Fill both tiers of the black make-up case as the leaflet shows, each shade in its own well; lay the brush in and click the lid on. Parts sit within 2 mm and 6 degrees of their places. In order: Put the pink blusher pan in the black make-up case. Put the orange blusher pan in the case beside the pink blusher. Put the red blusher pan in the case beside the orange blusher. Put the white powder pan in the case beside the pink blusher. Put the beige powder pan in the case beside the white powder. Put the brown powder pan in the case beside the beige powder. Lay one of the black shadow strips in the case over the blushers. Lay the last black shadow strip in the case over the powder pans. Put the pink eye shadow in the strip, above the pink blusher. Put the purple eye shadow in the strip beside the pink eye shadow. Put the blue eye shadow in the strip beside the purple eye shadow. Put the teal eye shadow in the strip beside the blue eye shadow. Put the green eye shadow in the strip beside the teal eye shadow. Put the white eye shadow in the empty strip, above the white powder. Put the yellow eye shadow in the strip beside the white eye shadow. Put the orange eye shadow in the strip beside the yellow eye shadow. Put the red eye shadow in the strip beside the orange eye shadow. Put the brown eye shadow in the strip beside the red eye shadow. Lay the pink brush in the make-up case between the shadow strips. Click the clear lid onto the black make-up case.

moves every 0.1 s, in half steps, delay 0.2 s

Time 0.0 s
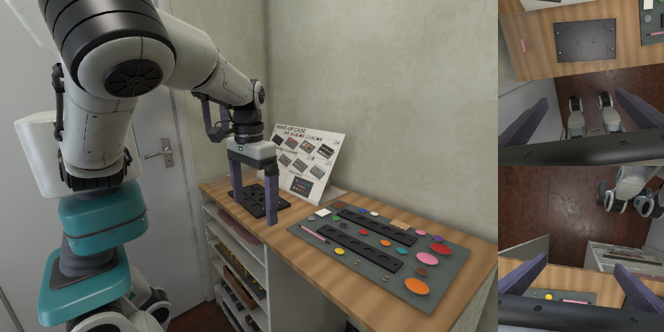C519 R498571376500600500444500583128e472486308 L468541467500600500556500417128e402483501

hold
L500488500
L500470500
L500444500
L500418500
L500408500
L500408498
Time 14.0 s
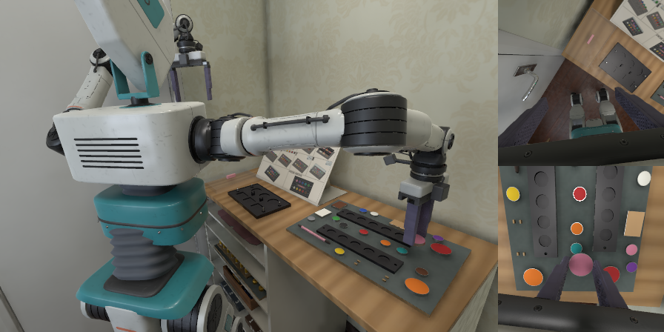C519 R601601384501600500587499549045e545515338 L444511499500600500597500475128e381474472

R416500595
R416500595
R416500593
R418500592
R416502593
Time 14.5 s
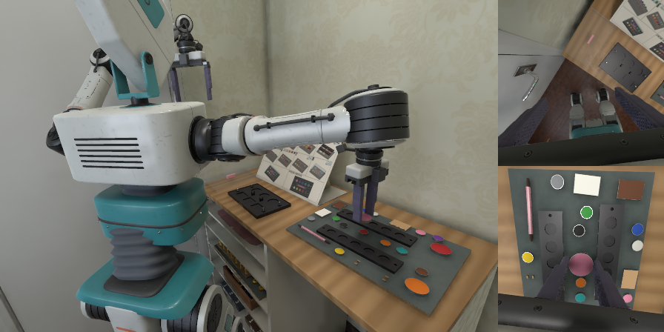C519 R578600410501600500587499549045e548514342 L444511500500600500597500475128e381474472

R416502593
R418500592
R418500592
R416500593
R416500593
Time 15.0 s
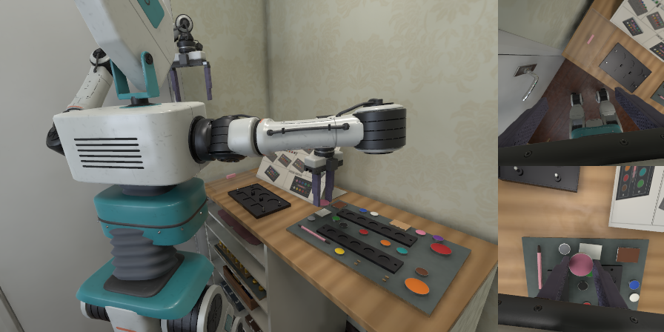C519 R555600436500600500587500549045e559521359 L444511499500600500597500475128e381473472

R418500594e514548618
R418500594
R416500593
R416500593
R416500593502500501500
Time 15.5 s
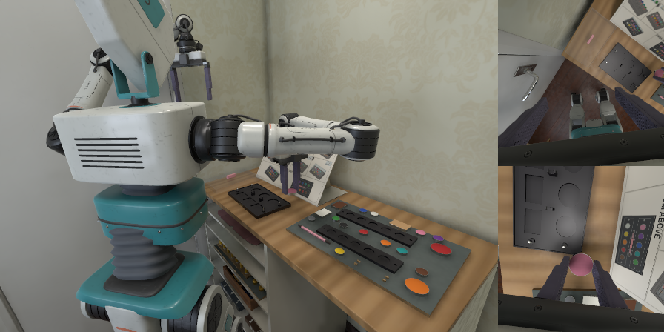C519 R535600459500600499587500549045e564535391 L444511499500600500597500475128e381473472

R418502592
R419504590
R424512585e445506596
R433522572e451498576
R458528547
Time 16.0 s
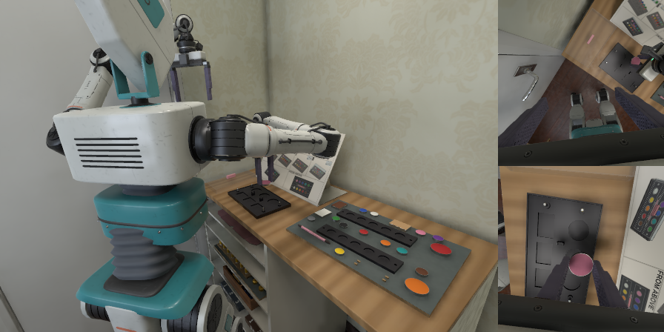C519 R509601488500600499587500549045e554543424 L444511500500600500597500475128e381473472

R482532521
R497522505
R500508500
hold
hold
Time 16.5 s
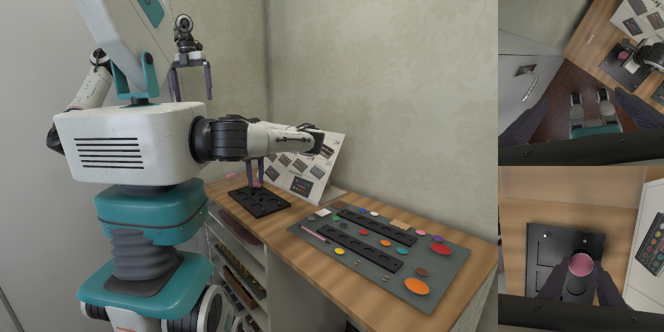C519 R502607496500600500587500549045e546545436 L444511499500600500597500475128e381473472

R500512498
R500522498
R500524500
R500520500
R500518500
R500514500
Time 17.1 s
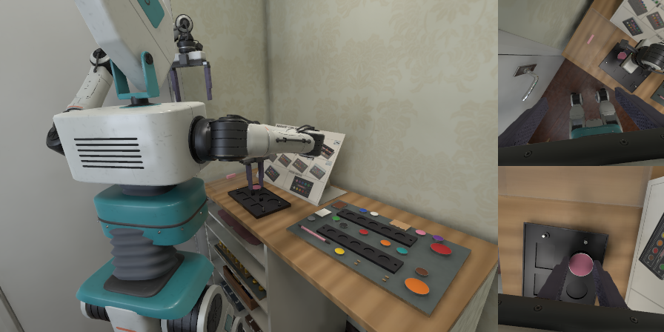C519 R501611496500600500587500549045e546546435 L444511500500600500597500475128e381473472

R500508500
hold
hold
R500502500500500500510
R500502500500500500508
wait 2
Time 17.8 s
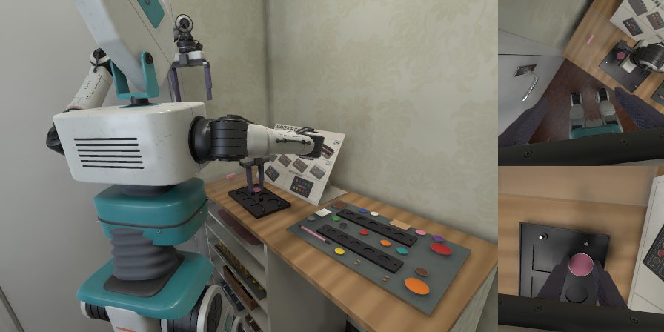C519 R501614496500600500587500549045e546547435 L444511499500600500597500475128e381473472

hold
hold
R502490500
R502470500
R509450485
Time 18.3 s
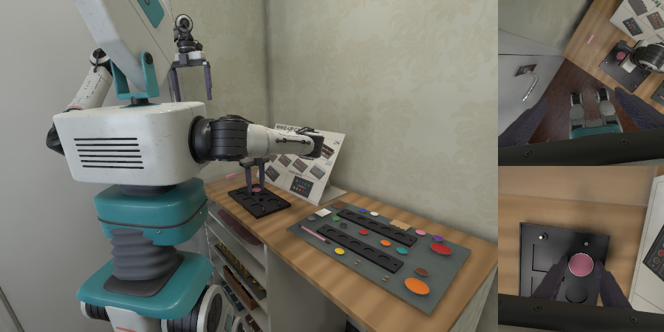C519 R501614496500600500587500549053e545547435 L444511499500600500597500475128e381473472

R523442461
R540452437
R555470414
R563486402
R564496398
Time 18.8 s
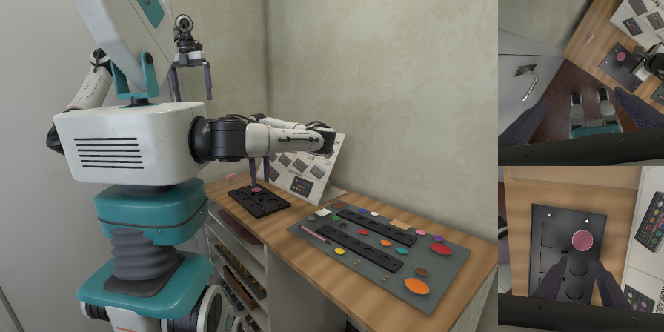C519 R506602488500600501587500549053e552542428 L444511500500600500597500475128e381474472

R562500398
R564502398
R564500398
R564500398
R564502398
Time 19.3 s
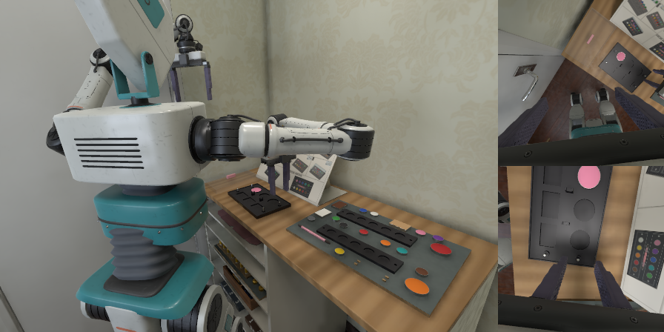C519 R526600457500600501587500549053e564536396 L444511500500600500597500475128e381474472

R564500398
R564500398
R562500398498500499500e449452385
R564500400e440456397
R564500400e434462405
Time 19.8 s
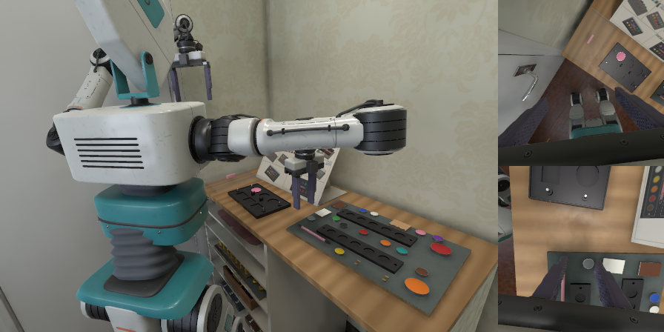C519 R543600428500600501587500549053e559521359 L444511499500600500597500475128e381474472

R564500398
R564500398
R564500398
R564498400e442488455
R564498400e450498463
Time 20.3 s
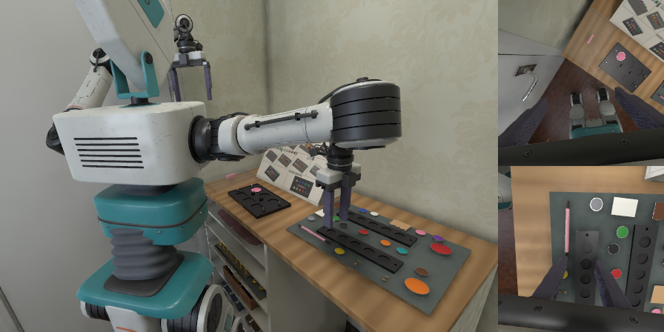C519 R560600400500600501587500549053e540511333 L444511499500600500597500475128e381473472

R564500398e458500471
R564502398e468502479
R562502400e478506485
R559506403e487512489
R553514413
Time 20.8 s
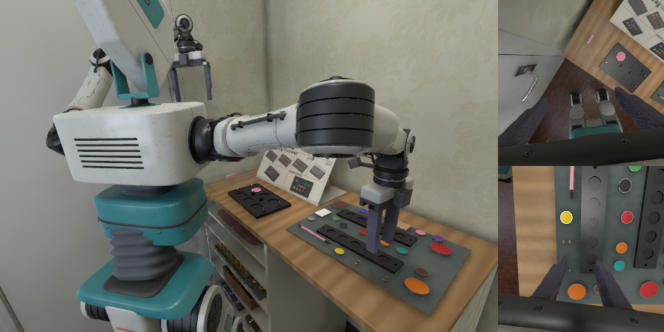C519 R578600372500600501587500549053e526510323 L444511499500600500597500475128e381474472

R542524434
R522530466
R510526489
hold
R500502500
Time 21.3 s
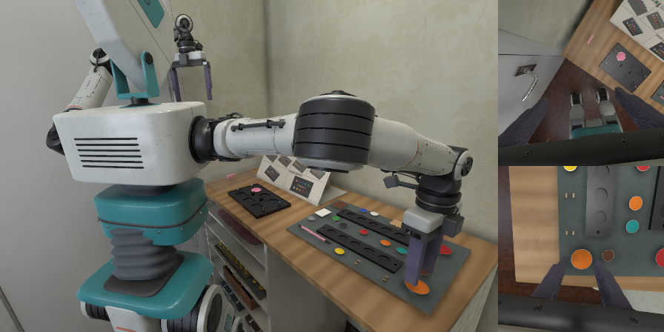C519 R588606354500600501587500549053e525514322 L444511499500600500597500475128e381473472

hold
hold
R500516502
R499532502
R500532502
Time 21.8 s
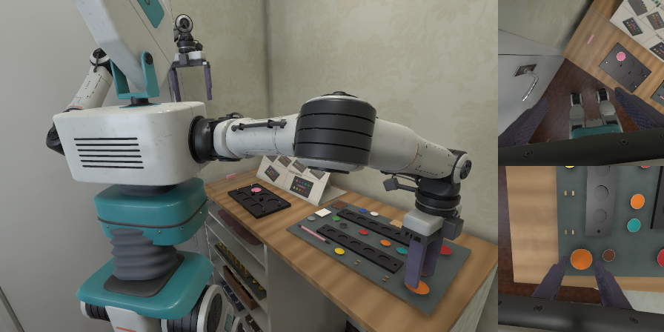C519 R588607354500600500587500549053e525514322 L444511500500600500597500475128e381473472

R500522502500500500484
R500510502
hold
hold
R500496500
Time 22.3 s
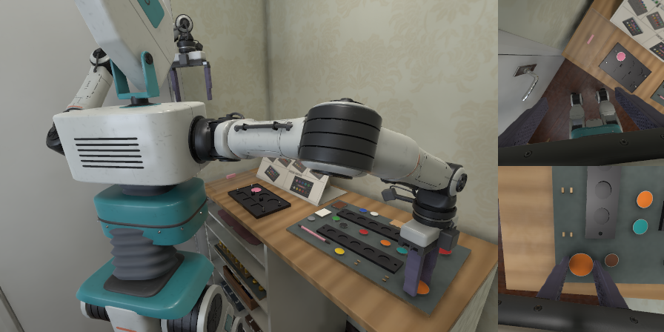C519 R588613355500600500587500549045e527516322 L444511500500600500597500475128e381473472

R498476500
R494456508e488490495
R479448534
R461450561
R445464586
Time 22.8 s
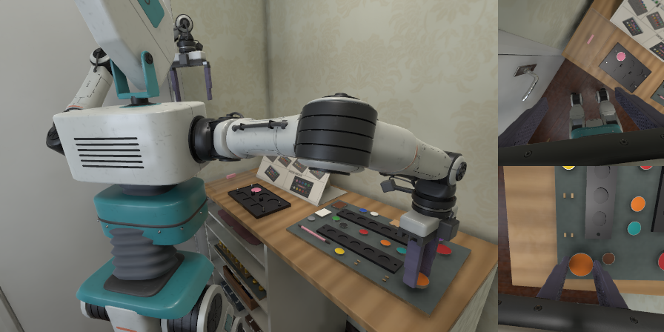C519 R587607356500600500587499549045e526514322 L444511499500600500597500475128e381473472

R436482600
R434496607e528496520
R434500609e537504524
R434500607e547506534
R433500605e556510542
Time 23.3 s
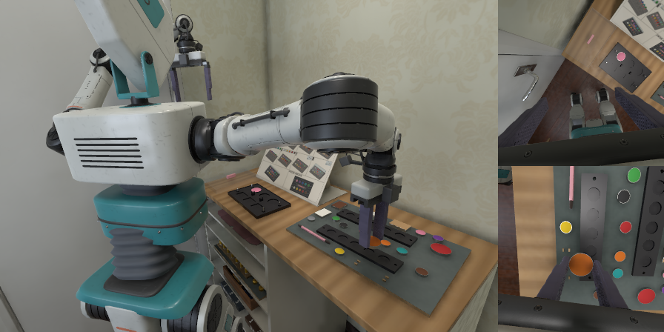C519 R571600382501600500587500549045e527509324 L444511500500600500597500475128e381473472

R432502607e564516552
R432502607e571526565
R434500607
R434500607
R432500607
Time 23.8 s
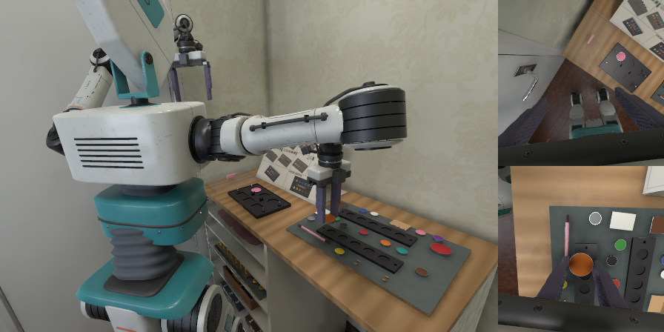C519 R553600412500600500587500549045e544513338 L444511499500600500597500475128e381473472

R432500607
R434500607
R434500607
R432500607
R432502607
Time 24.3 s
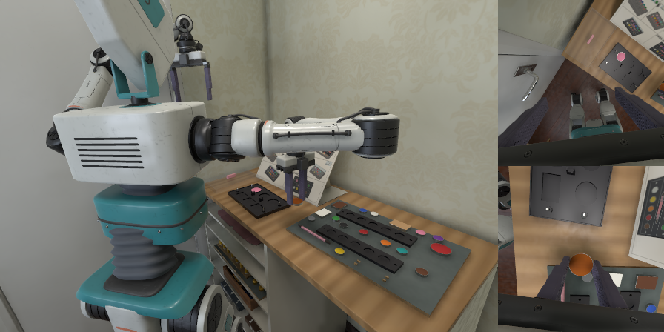C519 R536600439500600499587500549045e562527370 L444511499500600500597500475128e381473472

R432502607e484540636
R433502605e473528626
R437510598e466522611
R446522583e462522590
R466530554
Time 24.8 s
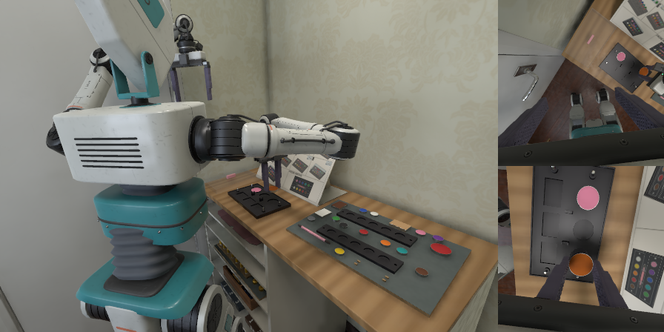C519 R516601472500600499587500549045e561540409 L444511500500600500597500475128e381473472

R485534522
R498522507
hold
hold
hold
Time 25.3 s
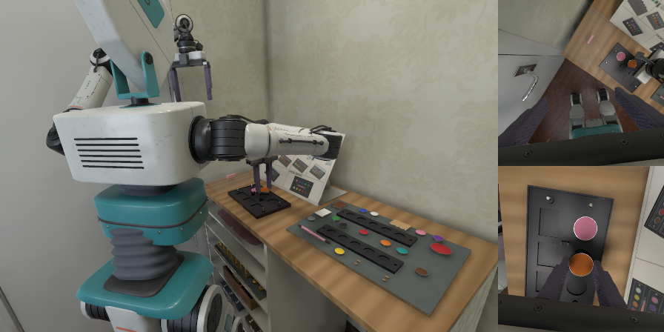C519 R510607482500600500587500549045e555545422 L444511499500600500597500475128e381473472

R500512500
R500522500
R500522500
R500518500
R500518500
R500516500
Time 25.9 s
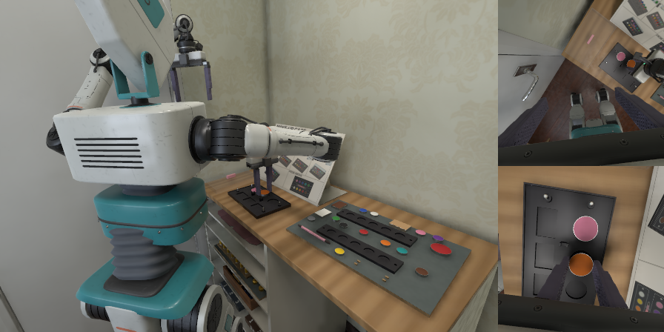C519 R510611482500600500587500549045e554546422 L444511500500600500597500475128e381473472

hold
hold
R500502500500500500510
R500502500500500500507
hold
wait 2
